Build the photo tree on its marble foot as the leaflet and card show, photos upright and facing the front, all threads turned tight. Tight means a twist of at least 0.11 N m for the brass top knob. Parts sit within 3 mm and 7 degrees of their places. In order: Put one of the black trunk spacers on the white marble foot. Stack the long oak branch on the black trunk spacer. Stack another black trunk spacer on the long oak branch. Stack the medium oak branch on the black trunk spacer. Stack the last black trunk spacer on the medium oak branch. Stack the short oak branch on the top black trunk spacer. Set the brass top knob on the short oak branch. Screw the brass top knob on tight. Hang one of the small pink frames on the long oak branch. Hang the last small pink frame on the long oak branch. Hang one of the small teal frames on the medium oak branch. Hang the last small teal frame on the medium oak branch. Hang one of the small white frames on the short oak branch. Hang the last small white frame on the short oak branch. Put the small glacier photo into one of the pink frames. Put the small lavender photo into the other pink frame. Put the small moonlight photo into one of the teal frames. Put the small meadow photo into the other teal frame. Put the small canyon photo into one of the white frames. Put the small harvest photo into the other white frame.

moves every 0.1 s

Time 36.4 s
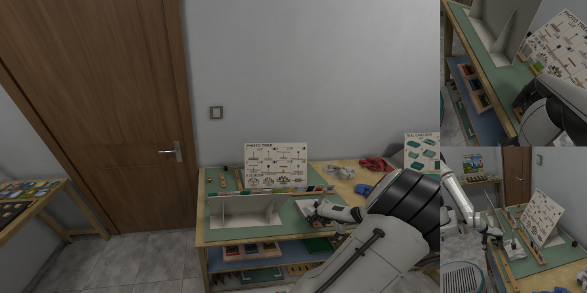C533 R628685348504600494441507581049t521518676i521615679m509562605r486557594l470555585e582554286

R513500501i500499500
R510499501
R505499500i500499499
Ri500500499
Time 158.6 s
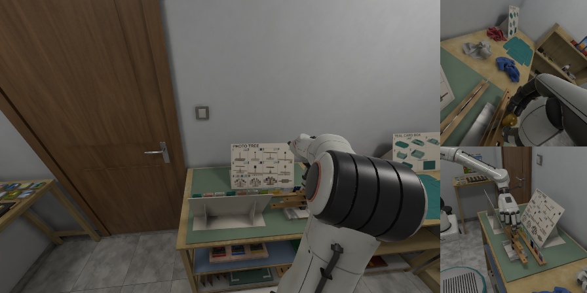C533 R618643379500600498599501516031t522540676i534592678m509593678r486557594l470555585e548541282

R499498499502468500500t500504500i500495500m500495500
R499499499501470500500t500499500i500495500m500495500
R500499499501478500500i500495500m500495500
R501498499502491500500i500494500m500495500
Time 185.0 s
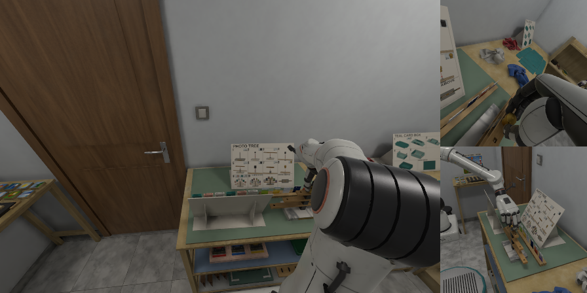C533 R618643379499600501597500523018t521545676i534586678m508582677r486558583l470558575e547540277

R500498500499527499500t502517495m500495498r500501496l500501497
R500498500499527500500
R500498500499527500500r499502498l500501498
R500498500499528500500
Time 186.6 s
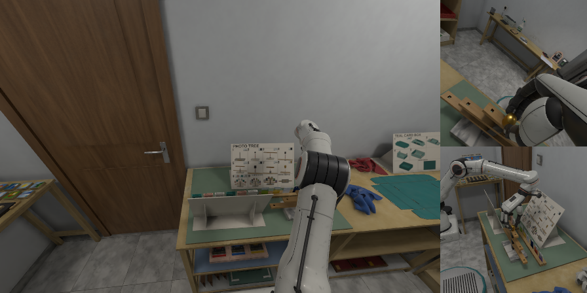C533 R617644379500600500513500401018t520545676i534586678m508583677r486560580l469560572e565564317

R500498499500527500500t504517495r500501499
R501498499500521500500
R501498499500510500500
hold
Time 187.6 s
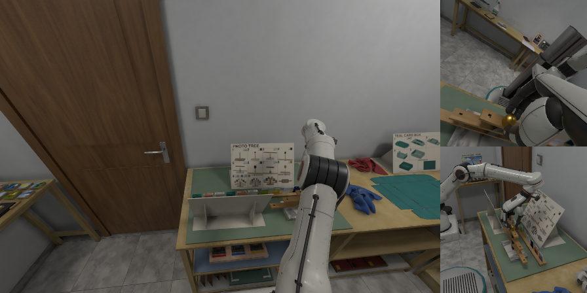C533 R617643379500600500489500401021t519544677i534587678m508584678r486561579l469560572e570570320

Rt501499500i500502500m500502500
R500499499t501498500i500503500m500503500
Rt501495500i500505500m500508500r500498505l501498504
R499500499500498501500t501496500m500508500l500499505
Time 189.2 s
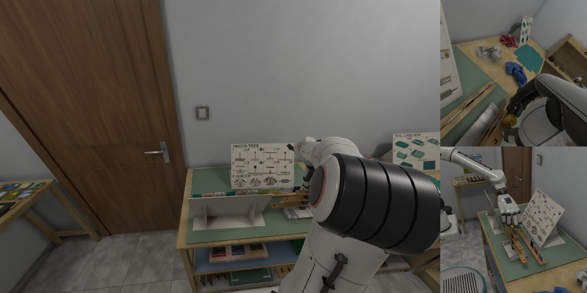C533 R618643380499600499595501530028t521541677i534590678m509591678r486557594l470556584e548541280

R499498499502469500500t500505500i500494500m500495500
R500498499502474500500t500499500i500494500m500495500
R501498499502486500500i500494500m500495500
Ri500494500m500495500
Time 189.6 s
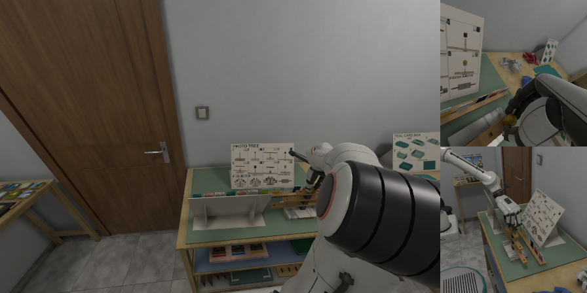C533 R618643380500600500582500558022t521541677i534584679m508585678r486557594l470556584e547539274

R500499499501500500500i500499499m500495500
Rt500502500i499497499m501500500
Rt501509498i499494498m500498498r500500498l500500499
Rt501516496i498490497m500495497r500500496l501500496
Rt501513497i498491498r500500496
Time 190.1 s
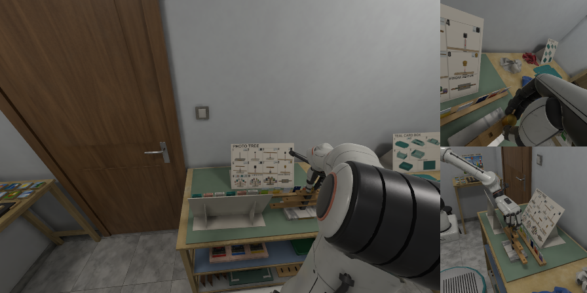C533 R618643380500600500582500557019t521543676i534583678m509584677r486557592l470556583e547539273

R499499499500506500500r500500496l501501496
R499499499500517500500r500500496l501501496
R500500499500525500500t501513497i498491497m499494498r500500496
R500499498499528500500t502515496i498490496m499493497r500501496l500501497
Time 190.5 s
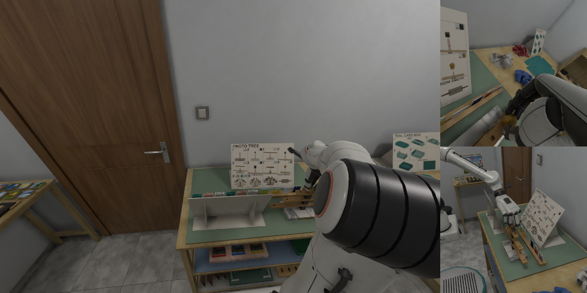C533 R618643380499600501593500538019t520543677i534582679m509584678r486557586l470557578e547540276

R500499498499527499500t503517495i498490496m500492497r500501496l500501497
R499499499499527499500i498489496r500501496l500501497
R499499499499527500500m500493497r499501497l500501497
R499499499499526501500r499501497
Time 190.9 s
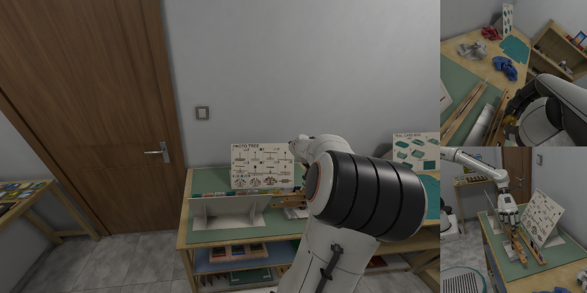C533 R618643379500600501600500496018t520543676i535582678m509583678r486558582l470558574e549542285

R499499499499527500500
R499499499499527500500r500502499l500501499
R499499498499527501500
R499499498499527501500
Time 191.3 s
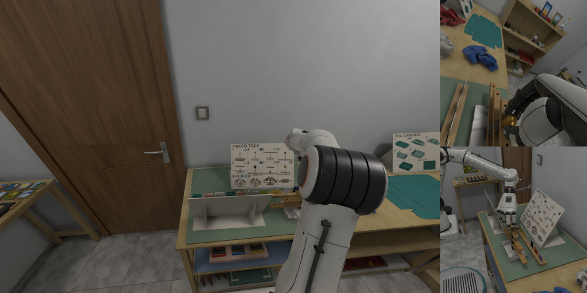C533 R617643379500600501590500456018t519543676i535582678m509583678r486560580l469559572e552547296

R499499498499527501500t505517496r499502499
R499499498499527501500
R499499498499526501500
R498499498499527500500t507512497i498493498m499494498
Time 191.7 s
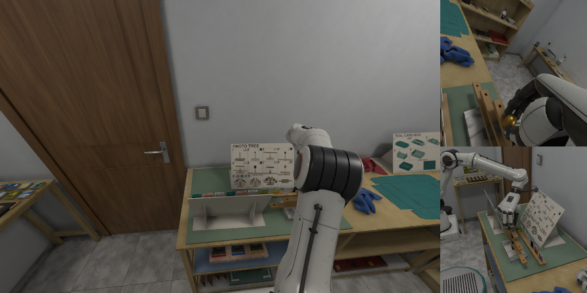C533 R617643379500600501565500424018t518544676i535581678m509584678r485561579l469560572e557553306

R498499498500527500500
R498499499500527501500
R498500499500527501500m500494497
R498500498500527501500t507513497i497491497m500493497
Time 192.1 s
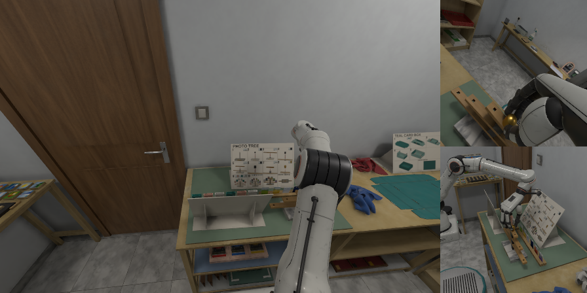C533 R617643379501600501528500404018t521544676i535582679m508584678r485561579l469560572e563562315

R498500498500527501500t506515496i497491496m500491496
R498500499500527501500t506517495i497489496
R498500499500521501500
R498500499500510501500
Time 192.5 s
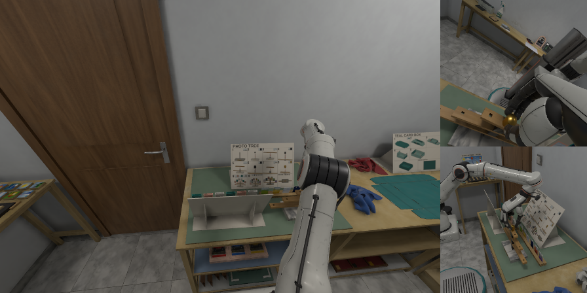C533 R617643379501600500491500400017t519544676i535581678m509584678r485561579l469560572e569569320

R498500499500503501500t508516496
R499499499500498500500
hold
hold
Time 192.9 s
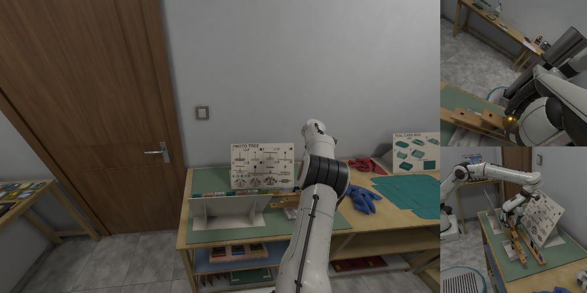C533 R617643379501600500491500400017t519544676i535581678m509584678r485561579l469560572e569569320

Rt509517496
hold
Rt505508498i498495498m500495498
R499498499t499500500i500499500m500499500
R499497499t500499500i500501500m500501500
Rt500498500i500501500m500501500
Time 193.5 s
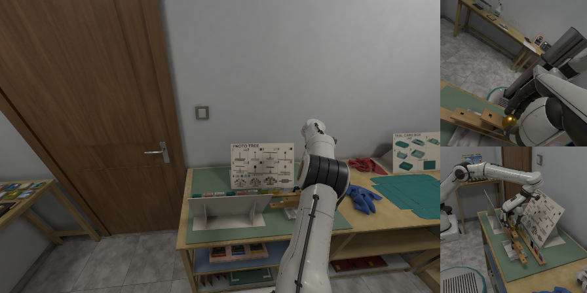C533 R617643379500600500491500400021t518542677i535583679m509586679r485561579l469560572e569569320

Ri500502499m500502499
Rt500497499i500502499m500502499
Rt501493500i500511500m500509500r500497504l501497503
Rt502495500i500513499m500508500r501496505l500498504
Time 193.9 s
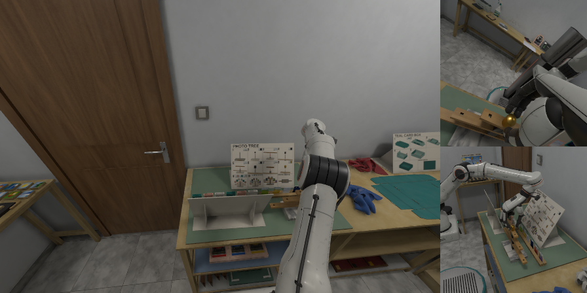C533 R617643379500600500491500400032t519537676i535591678m509592678r486559582l469558574e569569320

Rt502499501i498508500m500505500r500499507l501497508
Rr500499505l501499505
Rt501502500i499499500
R499499498i500499500r500500503l501500502
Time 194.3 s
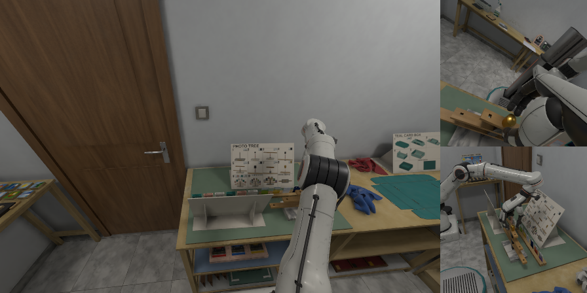C533 R617643379500600500491500400035t521538677i534595678m509595678r486557588l469556580e569569320

Ri500499500r500500503l500500502
Rr500500503l500500502
Rr500500503l500500503
Rr500500503
R500498499t500496500i500503500m500503500l501500502
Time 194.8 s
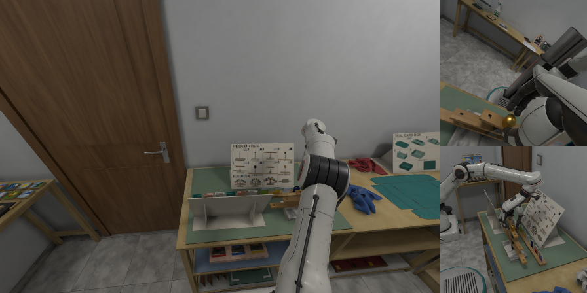C533 R617643379500600500491500400035t521539676i534595678m509595678r486558592l469556584e569569320

R500495499
R499491498i500503500m500503500
R499487499
R499486499
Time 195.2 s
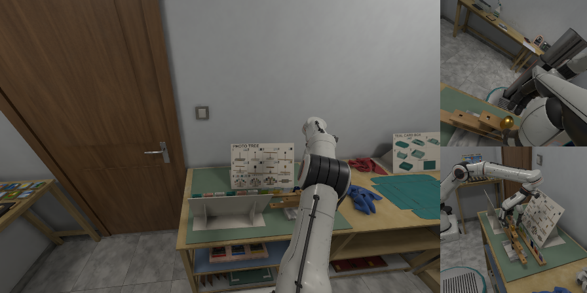C533 R617639379500600500491500400042t521535676i534598678m509598678r486557593l470556584e569569320

R499491499
hold
hold
hold
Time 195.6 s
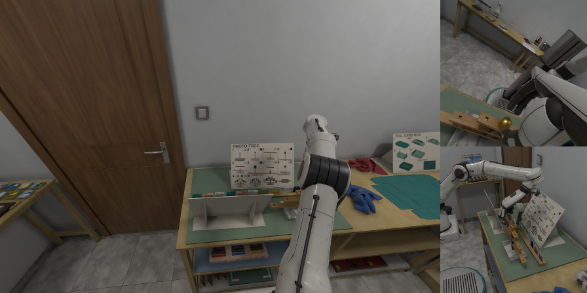C533 R617637379500600500491500400042t521535676i534598678m509598678r486557593l470556584e569569320

hold
R488493500500495500500
R474489502500489500500
R462489503500481499500
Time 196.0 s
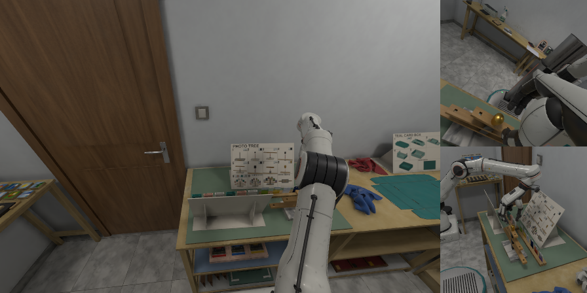C533 R610635379500600500503500400042t521535676i534598678m509598678r486557593l470556584e565565318

R455492504500474500500t500503500i500497500m500498500
R453493504500472500500t500505500i500495500m500495500
R455493503500471500500
R457493503500470500500t500504500i500495500m500495500
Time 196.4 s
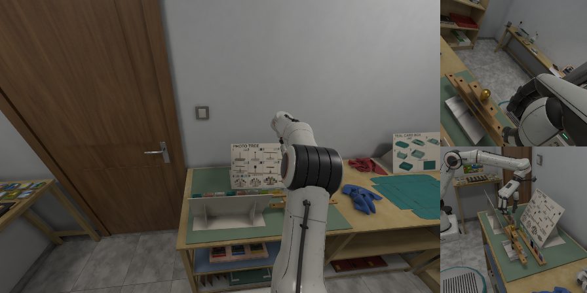C533 R590632382501600501546500411033t521539676i534593678m509594678r486557593l470556584e551554309

R460494504500470500500t500503500m500496500
R462495504500471500500t500501500i500499500m500499500
R463494503500471500500t501506499i500497499m500497499r500500498l500500498
R464494502500470501500t501500500i500499500m500499500r500499500l500499500
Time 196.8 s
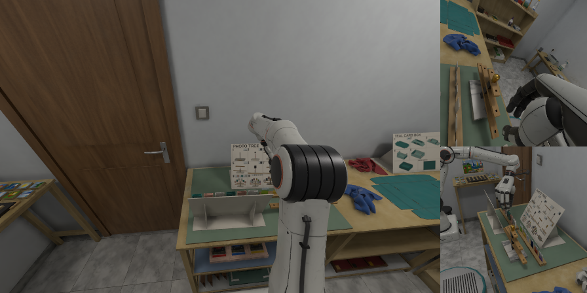C533 R573630384501600500581500441025t522544676i534590678m509590677r486557592l470556584e541547299

R465495503500470501500t500504499i500497499m500497499r500500499l500500499
R465495503500470500500t499499501i500501501m500501501r500500502l501500501
R466494503500471500500t500502500i500499500m500499500r500501500l501500500
R467494503501471501500t500505499i499498500m500498500r500501497l501501497
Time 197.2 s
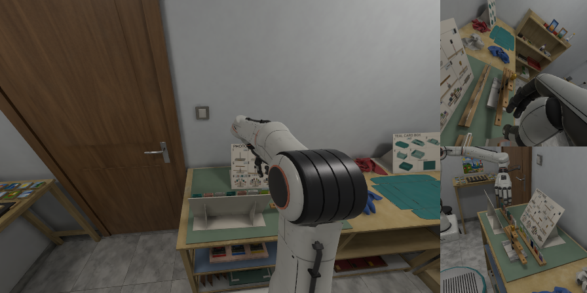C533 R557628385501600500599499485024t521544676i534589678m509589678r486558593l470556584e536542287

R466495503501470501500t500499500i500501500m500501500r500500501l500500501
R467495502500470501500
R467495503500470501500r500499502l500499502
R467495503501471501500
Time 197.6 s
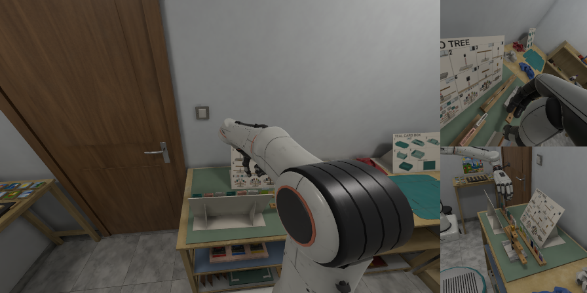C533 R542627387501600499595499531026t521543676i534591678m509590678r486557594l470555585e535539276

R466495503501470501500
R465494503501470501500
R465494504501470502500
R464495504500469502500
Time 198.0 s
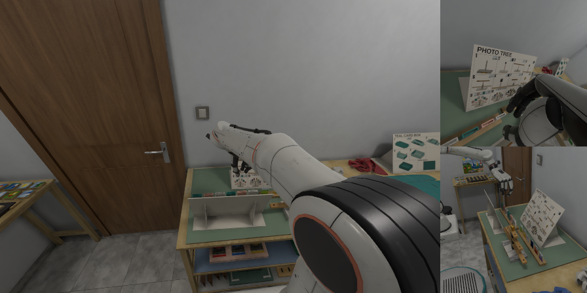C533 R526625389501600500571499571026t521543676i534591678m509590678r486557593l470555584e537538267

R464495504500470501500
R463494504501471502500
R461494504501471502500
R459493505501471502500
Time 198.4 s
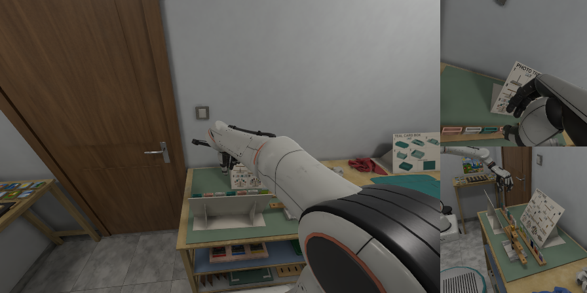C533 R508623390502600500532500595026t521543676i534591678m509590678r486557593l470555584e538538263

R459494505500472502500
R464494505500476502500
R467495505501481502500
R473496503501486502500
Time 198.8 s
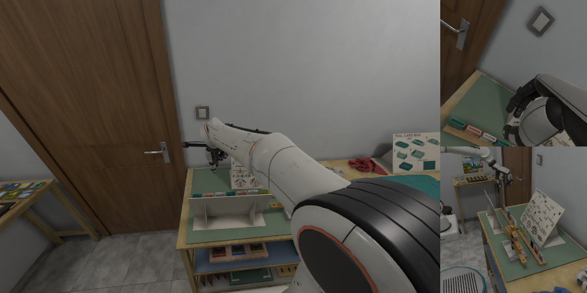C533 R492621392502600500498500600026t521543676i534591678m509590678r486557593l470555584e537538265

R480496502500489502500
R490497502
hold
hold
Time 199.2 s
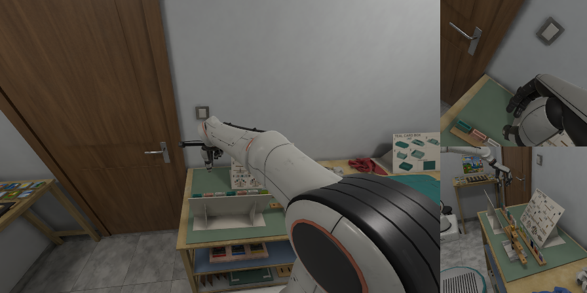C533 R488620393501600500491500600026t521543676i534591678m509590678r486557593l470555584e536538267

R502499499500500501500
hold
hold
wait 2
R502500500
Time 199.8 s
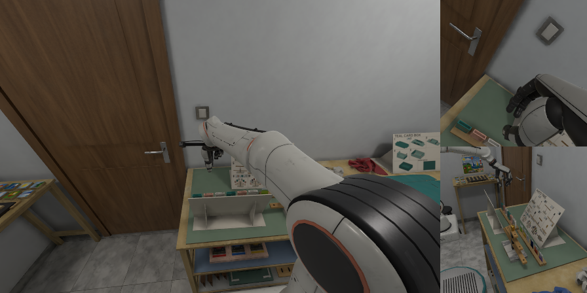C533 R488620393500600500490500600026t521543676i534591678m509590678r486557593l470555584e536538267

hold
R502500500
hold
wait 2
R501500499
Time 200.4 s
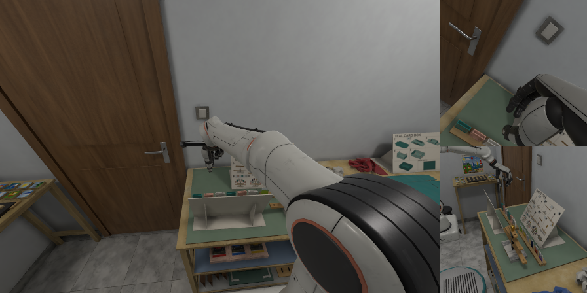C533 R488620393500600500490500600026t521543676i534591678m509590678r486557593l470555584e536538267

R501505499e500506500
R501512499e500514500
R501519499e500520500
R501523500e500521501
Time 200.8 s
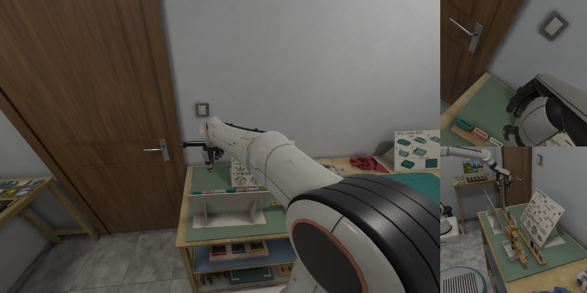C533 R488621393500600500490500600026t521543676i534591678m509590678r486557593l470555584e536537267

R501526500e499521501
R500523499e500520500
R500519499e500520500
R501518499e500520499
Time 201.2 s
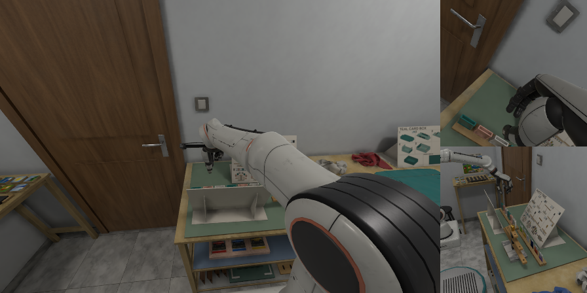C533 R488622393500600500490500600026t521543676i534591678m509590678r486557593l470555584e536537267

R501518499e500520500
R501518499e500520500
R501520499e500521500
R501520500e500521500
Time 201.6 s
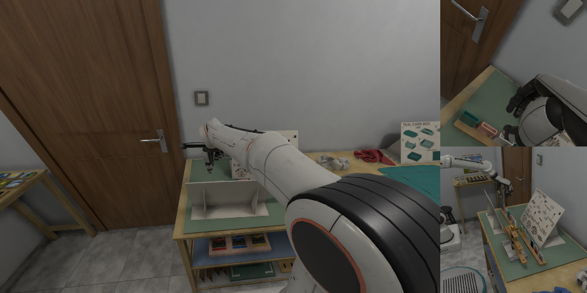C533 R488622393500600500490500600026t521543676i534591678m509590678r486557593l470555584e536537267

R501519500e500521500
R501519499e500521500
R501517499e500521499
R501511499e500518499
